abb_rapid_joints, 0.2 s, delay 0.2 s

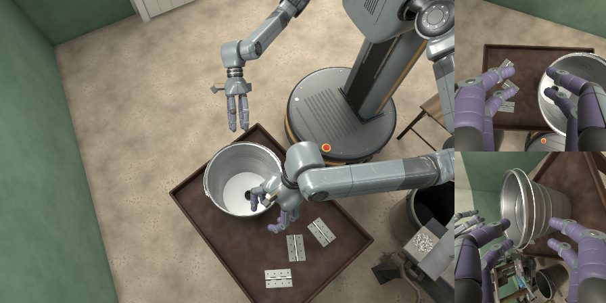R joints 15 15 -33 110 51 -61 141, 634 107 276, 32 79 -52, -5 -54 -84, 69, tips 22 -45 176, 22 44 175, -22 44 175, -22 -44 175. L joints 40 72 -34 95 -118 77 -58, 685 458 361, 43 15 -89, 29 -96 -2, 56, tips 22 37 176, 22 -37 176, -22 -38 176, -22 38 176. Torso joints 557. Camera 787 624 1348, -6 -38 -92, -92 39 -10
T_ROB_R: MoveAbsJ [14.8,15.4,-33.2,109.8,50.6,-60.7,140.8], vmax, fine, tool0;
T_ROB_R: g_MoveTo 69.3;
T_ROB_R: Set_thumb [22.1,-44.8,175.7];
T_ROB_R: Set_index [22.1,43.8,175.5];
T_ROB_R: Set_middle [-22.1,43.8,175.5];
T_ROB_R: Set_ring [-22.1,-43.8,175.5];
T_ROB_L: MoveAbsJ [40.2,71.7,-33.6,95.1,-118.3,76.5,-57.6], vmax, fine, tool0;
T_ROB_L: g_MoveTo 55.7;
T_ROB_L: Set_thumb [22.1,37.4,175.7];
T_ROB_L: Set_index [22.1,-37.5,176.1];
T_ROB_L: Set_middle [-22.1,-37.9,176.2];
T_ROB_L: Set_ring [-22.1,37.7,175.9];
Set_torso [557.4];

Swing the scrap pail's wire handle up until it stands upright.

T_ROB_R: MoveAbsJ [15.2,11.9,-33.8,105.1,49.7,-61.8,146.5], vmax, fine, tool0;
T_ROB_R: g_MoveTo 70.0;
T_ROB_R: Set_thumb [22.1,-45.2,175.9];
T_ROB_R: Set_index [22.1,44.5,175.5];
T_ROB_R: Set_middle [-22.1,44.5,175.5];
T_ROB_R: Set_ring [-22.1,-44.5,175.5];
T_ROB_L: MoveAbsJ [32.7,82.4,-31.8,95.0,-108.1,62.0,-67.3], vmax, fine, tool0;
T_ROB_L: g_MoveTo 55.9;
T_ROB_L: Set_thumb [22.1,37.8,176.3];
T_ROB_L: Set_index [22.1,-37.6,176.3];
T_ROB_L: Set_middle [-22.1,-38.6,176.3];
T_ROB_L: Set_ring [-22.1,38.4,176.0];
